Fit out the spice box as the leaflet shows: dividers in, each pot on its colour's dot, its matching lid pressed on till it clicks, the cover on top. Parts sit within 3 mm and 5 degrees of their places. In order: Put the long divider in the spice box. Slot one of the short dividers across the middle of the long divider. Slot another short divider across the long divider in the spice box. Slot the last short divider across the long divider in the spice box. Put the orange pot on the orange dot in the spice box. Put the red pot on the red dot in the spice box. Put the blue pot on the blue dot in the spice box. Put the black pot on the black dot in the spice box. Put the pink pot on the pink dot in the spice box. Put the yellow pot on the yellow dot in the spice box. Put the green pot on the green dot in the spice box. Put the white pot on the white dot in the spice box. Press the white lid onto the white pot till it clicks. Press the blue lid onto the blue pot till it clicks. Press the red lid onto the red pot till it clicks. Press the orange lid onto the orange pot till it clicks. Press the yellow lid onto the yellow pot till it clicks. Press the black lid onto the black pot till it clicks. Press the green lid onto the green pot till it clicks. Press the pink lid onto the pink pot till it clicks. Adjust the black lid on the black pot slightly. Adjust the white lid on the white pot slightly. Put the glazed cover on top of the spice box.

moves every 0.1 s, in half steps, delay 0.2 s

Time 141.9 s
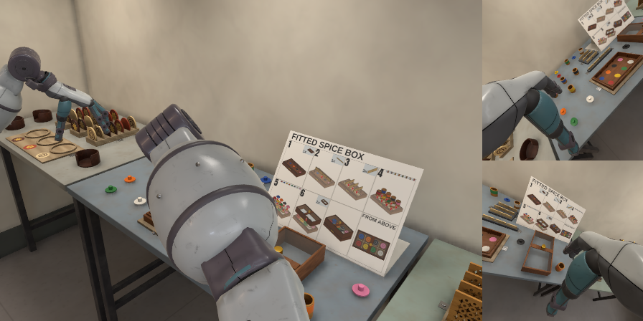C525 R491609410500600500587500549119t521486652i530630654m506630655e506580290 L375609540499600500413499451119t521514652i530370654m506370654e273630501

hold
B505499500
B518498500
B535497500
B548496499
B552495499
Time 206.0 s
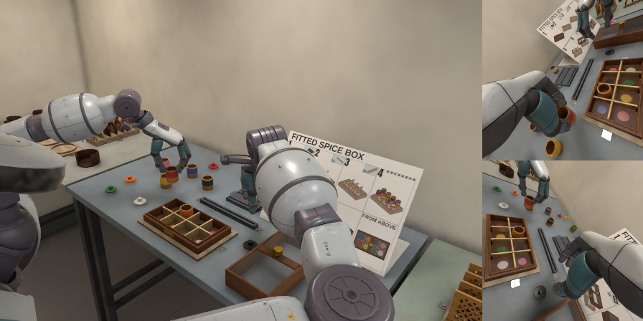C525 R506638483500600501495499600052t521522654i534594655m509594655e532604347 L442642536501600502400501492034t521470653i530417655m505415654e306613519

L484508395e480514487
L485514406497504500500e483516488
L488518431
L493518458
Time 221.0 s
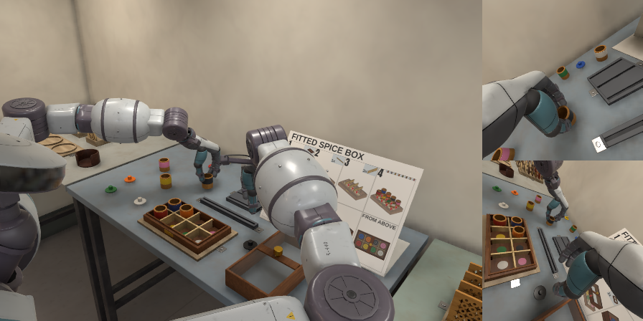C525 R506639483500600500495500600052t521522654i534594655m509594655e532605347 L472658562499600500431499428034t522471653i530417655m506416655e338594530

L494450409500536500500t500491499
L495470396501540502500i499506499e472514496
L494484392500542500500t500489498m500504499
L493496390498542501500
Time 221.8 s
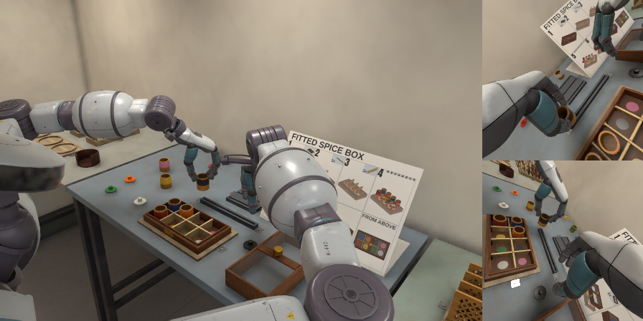C525 R506638483500600500495500600052t521522654i534594655m509594655e532604347 L470644525500600502404500471034t521471653i530417655m505416655e330596528

L494508402498532501500
L495512424498520501500
L498514447
L499512476497502500500
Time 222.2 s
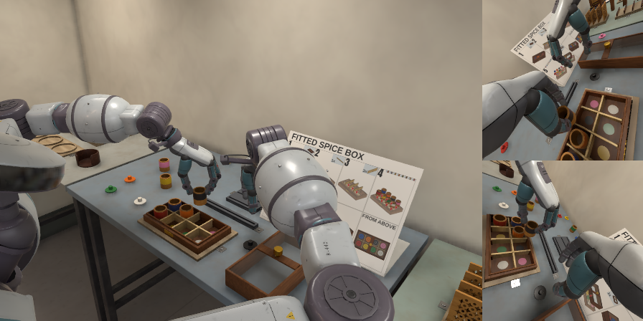C525 R506638483500600500495500600052t521522654i534594655m509594655e532604347 L468645504500600502400500495033t521471653i530417655m505416655e330595528

hold
L500502500
hold
hold
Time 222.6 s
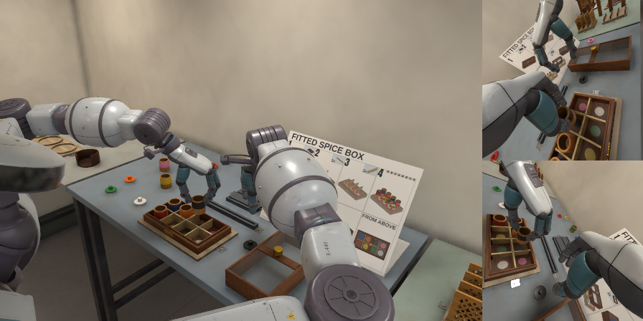C525 R506638483500600500495500600052t521522654i534594655m509594655e532604347 L468647499500600501400500497033t521471653i530417655m505416655e331595528

L500514500
L500530500
L500548500
L501556502e504518502
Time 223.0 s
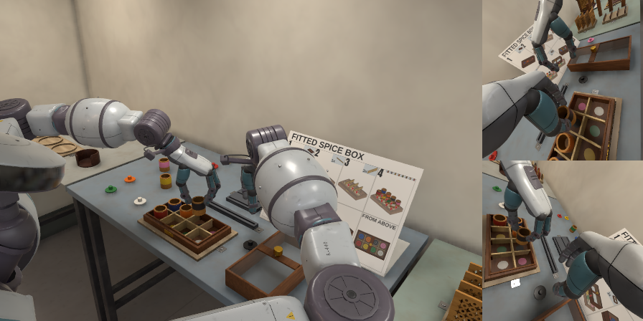C525 R506638483500600501495499600052t521522654i534594655m509594655e532604347 L468650499500600501400500497033t521471653i530417655m505416655e331595528

L500550500
L500536500
L500520500
L500512500
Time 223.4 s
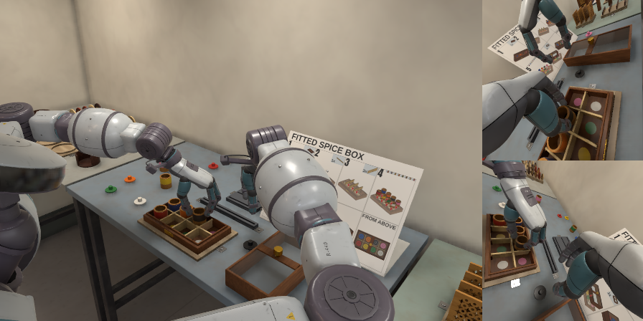C525 R506639483500600500495500600052t521522654i534594655m509594655e532605347 L468659499500600501400500497033t521471653i530417655m505416655e331598528

L500506500
hold
hold
Lt501493499i500505499m501503499
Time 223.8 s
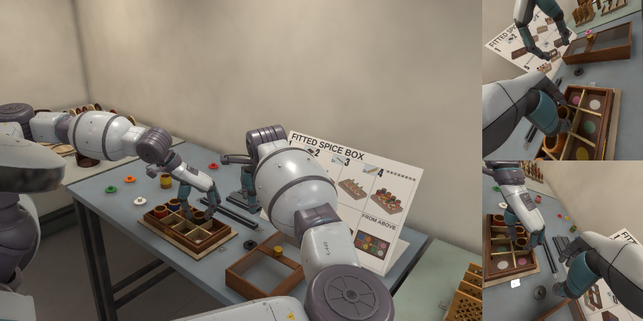C525 R506638483500600501495499600052t521522654i534594655m509594655e532605347 L468661499500600501400500497033t521471653i530417655m505416655e331598528

L500500500500498500500t500497500i500502500m500501500
Lt500501500i500499500m500499500
L500500500500498500500
Lt500501500i500499500m500499500
Li500499500m500499500
Lt500503500i500497500m500497500
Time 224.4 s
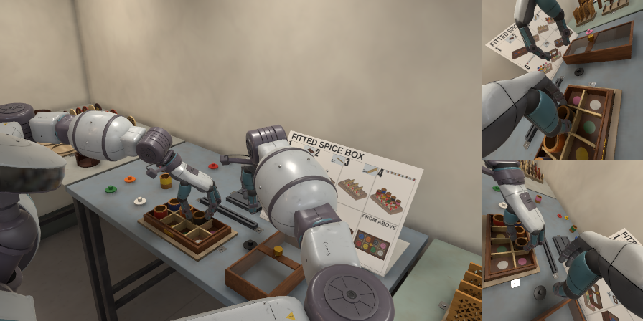C525 R506638483500600501495499600052t521522654i534594655m509594655e532605347 L468661499500600501400500495037t521472654i530416655m505415655e331598528

Lt500506500i500491500m500493500
R510500493 L500490500t500507500i500491500m500492500
R524500482 L500474500500502500500t500504500
R543500468 L494456515500504500500
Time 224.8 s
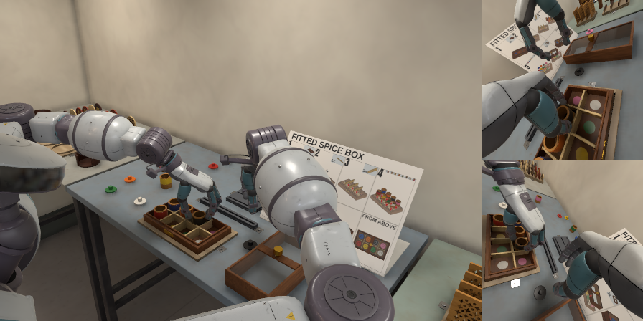C525 R506638483500600500495499600052t521522654i534594655m509594655e532605347 L468661499500600501400500495046t521476654i530410655m505410655e331598528

R558500457e508500454 L483444538
R559500458 L472452569
R546498468 L463468590t500499500
R526502481 L456486605
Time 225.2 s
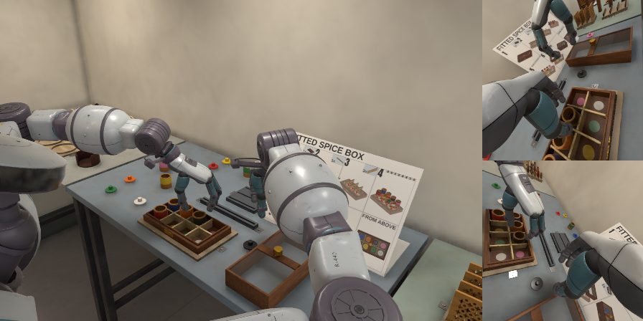C525 R515638477500600501495499600052t521522654i534594655m509594655e534605338 L466652504500600501400500497053t521479654i530406655m505406655e326599527

L454492609
R502500499 L455496606
L456498605501500502500
L455500606
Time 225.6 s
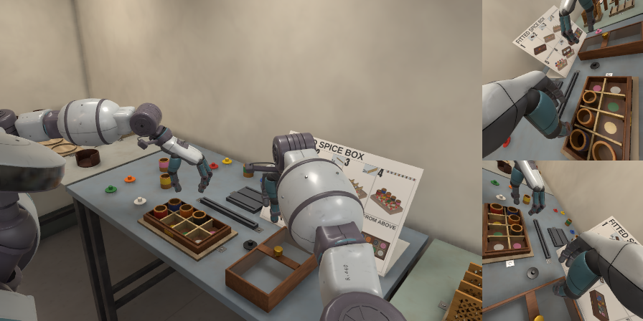C525 R520638473500600501495499600052t521522654i534594655m509594655e534606336 L457649525500600500400500497052t521478654i530406655m505406655e317604524

L455500606
L455500606
L456502605
L458502607
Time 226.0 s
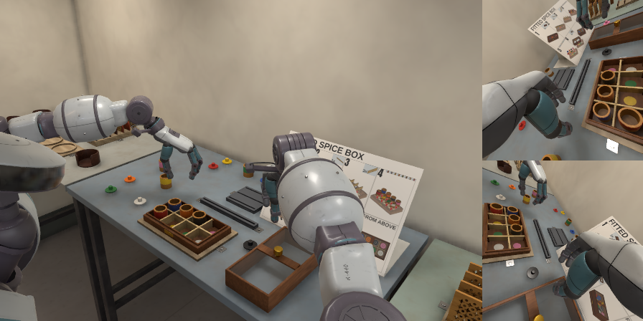C525 R520638473500600501495499600052t521522654i534594655m509594655e534606336 L448648546500600500400500497052t521478654i530406655m505406655e313608522

L458500607
L455500606500500503500
L455502606
L455504606
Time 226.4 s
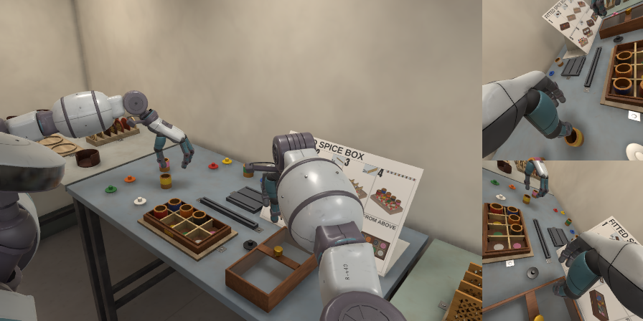C525 R520638473500600501495499600052t521522654i534594655m509594655e534606336 L440649568500600500400500497052t521478654i530406655m505406655e313607522

L456508605e521490512
L459516598e524490512
L464526589e527490512
L475528564e520490510
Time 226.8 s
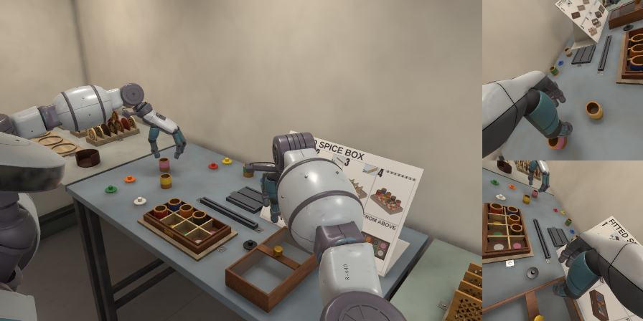C525 R520638473500600501495499600052t521522654i534594655m509594655e534607336 L430650590499600499400499498052t521478654i530406655m505406655e318605524

L485534536e511500504
R500500500 L495526514
hold
hold
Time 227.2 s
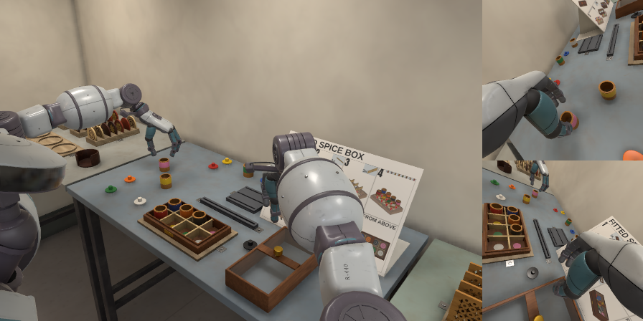C525 R520638473500600501495499600052t521522654i534594655m509594655e534606336 L426656601499600499400499497052t521478654i530406655m505406655e321604526

hold
L499514498t500499500i500502500m500502500
L500526500t500495500i500506500m500505500
L500532500t500494500m500506500
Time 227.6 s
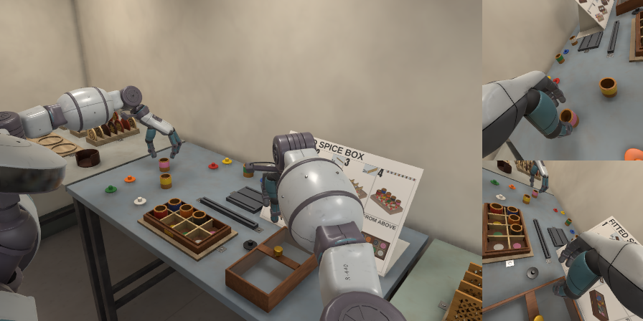C525 R520638473500600501495499600052t521522654i534594655m509594655e534606336 L426657602499600500400499497052t521478654i530406655m505406655e321604526

L500526500t500494500i500506500m500506500
L500514500t500495500i500507500m500506500
L500504500t500495500i500507500m500506500
Lt500495499i500507499m500506499
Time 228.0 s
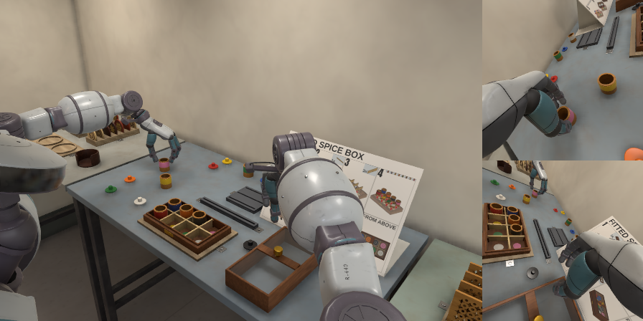C525 R520638473500600500495499600052t521522654i534594655m509594655e534606336 L426663602499600500400499497039t521472654i530413655m505413655e321605526

Lt500498499i500502499m501502499
Lt500494499i499503499m501502499
Lt501489498i499505499m500503499
Lt501488498i499506499
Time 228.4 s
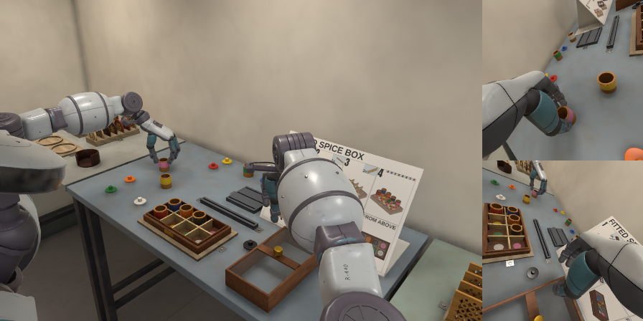C525 R520638473500600501495499600052t521522654i534594655m509594655e534606336 L426663602499600500400499497035t521472654i530417655m506416655e321605526

Li500507499m500504499
L500498500i500507498
L500484500m501505498
L502464496
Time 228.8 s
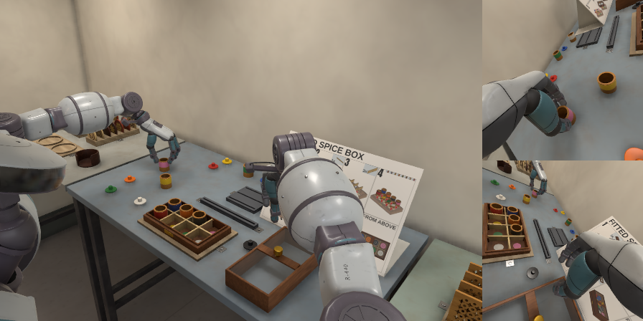C525 R520638473500600501495499600052t521522654i534594655m509594655e534606336 L426663602499600500400499497033t522470653i530417655m505415655e321605526

L510440483
L516426465
L529430438
L539444416
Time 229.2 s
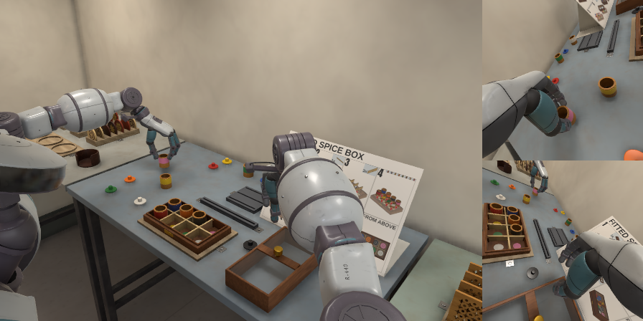C525 R520638473500600500495500600052t521522654i534594655m509594655e534606336 L427654599499600500400499497033t522471653i530418655m506416655e320604525

L547464402
L549478396499500498500
L551490394
L551496394499500498500
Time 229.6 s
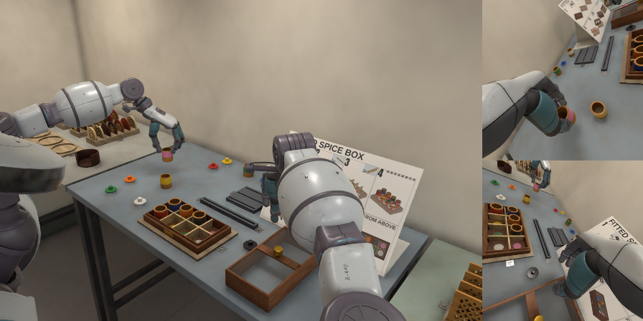C525 R520638473500600501495499600052t521522654i534594655m509594655e534606336 L435644582499600501400499497033t522471653i530418655m506416655e316605524

L551500394
L550502393
L550500393
L551500394
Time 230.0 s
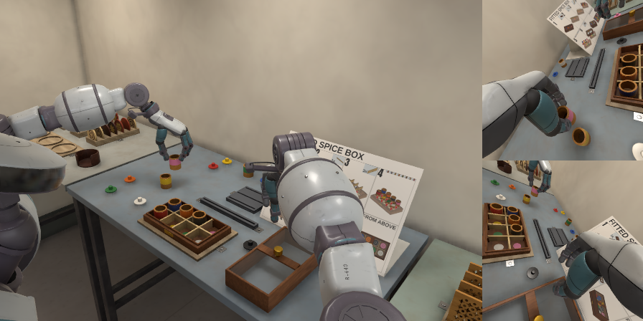C525 R520638473500600500495500600052t521522654i534594655m509594655e534606336 L445643561499600501400499497033t522471653i530418655m506416655e315606523

L551498394499500498500
L551500394e523486510
L551500394e530484513
L551502394
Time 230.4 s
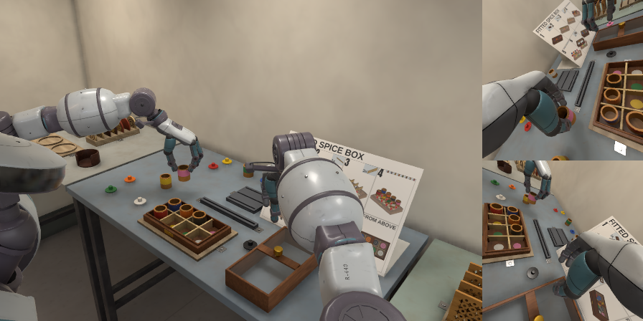C525 R520638473500600500495500600052t521522654i534594655m509594655e534606336 L455643539499600501400499497033t522471653i530418655m506416655e319602525

L551498394
L550500393
L550502393
L549504396e560466513
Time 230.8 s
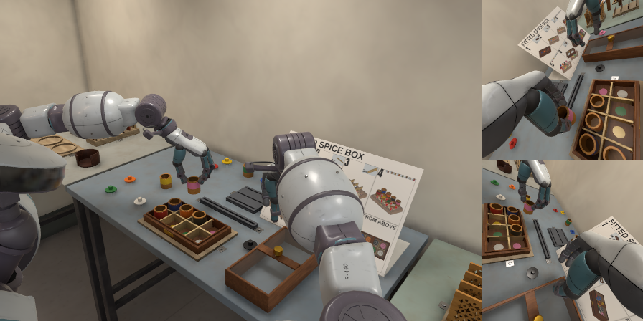C525 R520638473500600500495500600052t521522654i534594655m509594655e534606336 L465643517499600501400499497033t522471653i530418655m506416655e328597527

L547508402e561468512
L541512412e562470509
L531516434e549478506
L520516457
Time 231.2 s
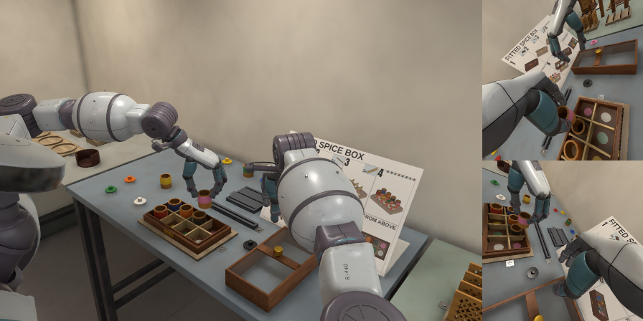C525 R520638473500600500495500600052t521522654i534594655m509594655e534606336 L475644497499600501400499497033t522471653i530418655m506416655e340589529

L510512483
L501506494
hold
hold
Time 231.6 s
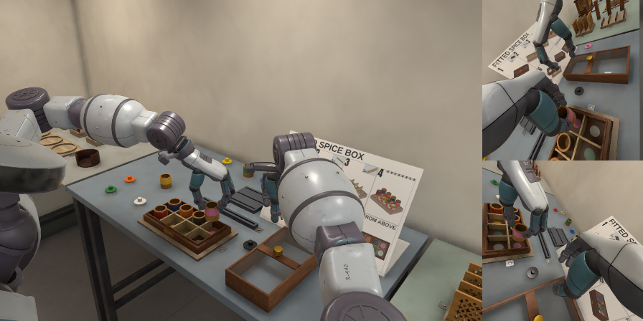C525 R520638473500600501495499600052t521522654i534594655m509594655e534606336 L479647489499600500400499497033t522471653i530418654m506416655e345588530

L501514502t500489498i500506499m500504499
L501530502
L501548502501500502500
L501554502
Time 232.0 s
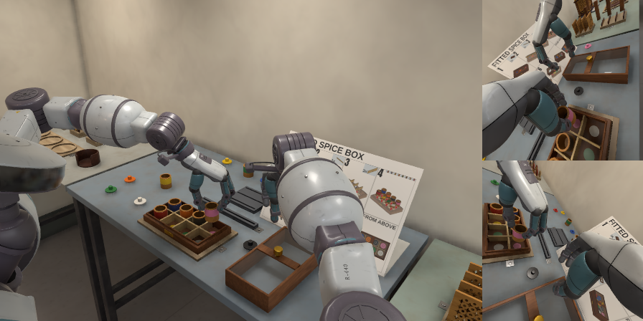C525 R520638473500600501495499600052t521522654i534594655m509594655e534606336 L478649489500600500400500497033t522470653i530417655m506416655e345588530

L501548502501500502500
L500536500
L500520500
L500512500
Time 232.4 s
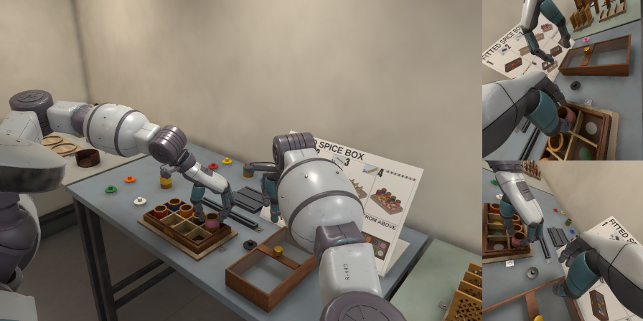C525 R520638473500600500495499600052t521522654i534594655m509594655e534606336 L479659489498600501400498497033t521470653i530418655m506416655e347590531

L500506500
hold
hold
hold
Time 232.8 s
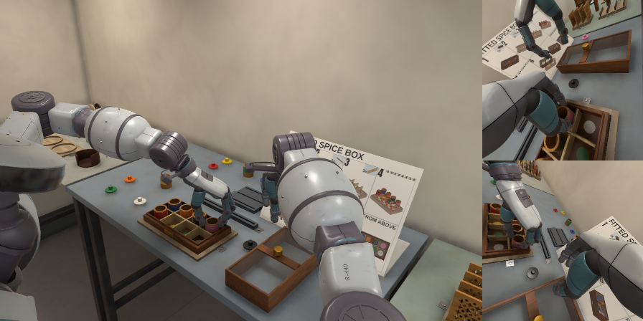C525 R520638473500600501495499600052t521522654i534594655m509594655e534606336 L479661489499600501400499497033t521470653i530418655m506416655e347590531

L498500501500498500500t500494499i500503499m500502499
L500500500500496500500t500499500i500501500m500501500
L500500500t500501500i500499500m500499500
Lt500501500
Lt500501500i500499500m500499500
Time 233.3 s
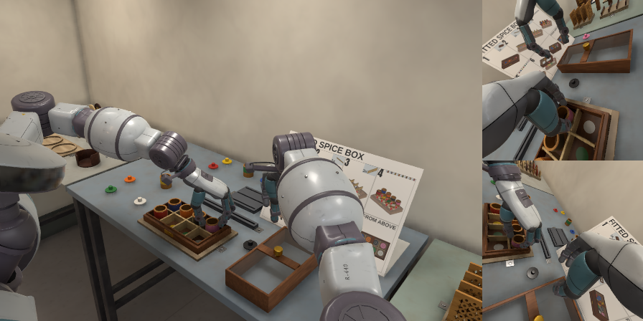C525 R520638473500600501495499600052t521522654i534594655m509594655e534606336 L479661489499600501400499495035t521472654i530417655m506415655e347590531

Lt500501500i500498500m500498500
Lt500505500i500495500m500495500
Lt500507500i500491500m500492500
L500492500i500492500
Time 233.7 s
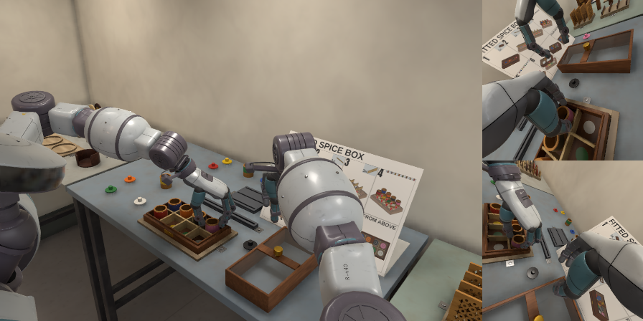C525 R520638473500600501495499600052t521522654i534594655m509594655e534606336 L478661489499600501400499495040t521474654i530414655m506412655e347590531

L500476500501502502500t500502500
L494460512501504502500m500499499e484502499
L480450533500506500500e464510495
L463454560499508498500e438522491
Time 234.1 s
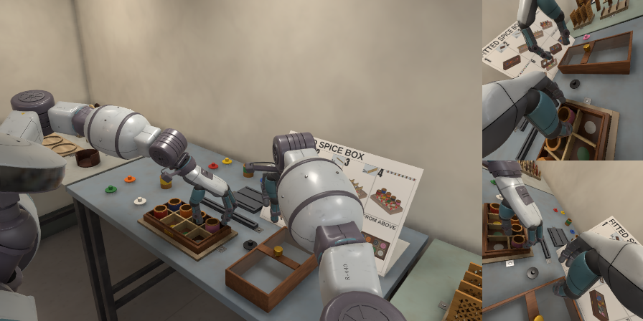C525 R520638473500600501495499600052t521522654i534594655m509594655e534606336 L478657490498600502400498497052t521479654i530406655m506406655e346589530

L450464583499514498500e423530488
L440480597498518501500e422540486
L438492601498522501500
L438498601500522500500
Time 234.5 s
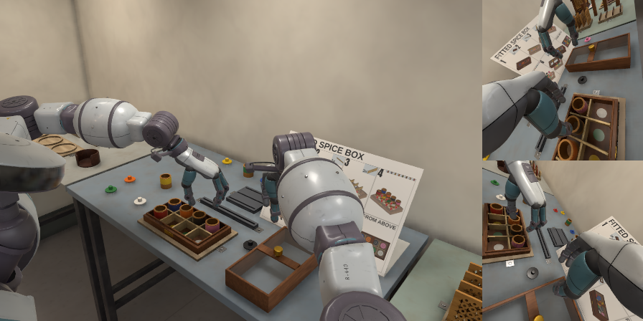C525 R520638473500600501495499600052t521522654i534594655m509594655e534606336 L469649505499600501400499505052t521478654i530406655m506406654e332596528

L438500601500522500500
L438500601501522502500
L438500601500522503500
L438502601500522503500
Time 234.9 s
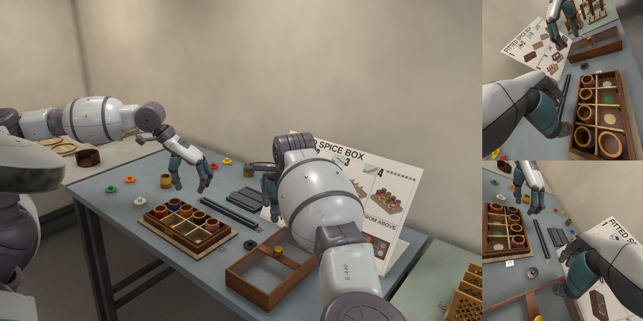C525 R520638473500600501495499600052t521522654i534594655m509594655e534606336 L457649525500600501402499521052t521478654i530406655m506406654e320603525

L438502601500522500500
L438504601500522500500
L438506601501522502500
L440512597500520503500
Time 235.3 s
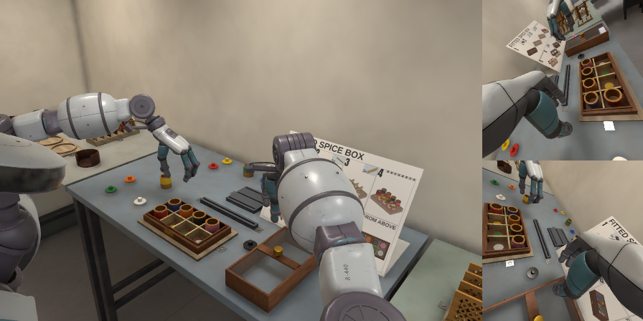C525 R520638473500600501495499600052t521522654i534594655m509594655e534606336 L444649546500600500407500536052t521478654i530406655m506406654e315606523

L447520590500516503500
L457530572502510503500
L474534545502506503500
L487530520
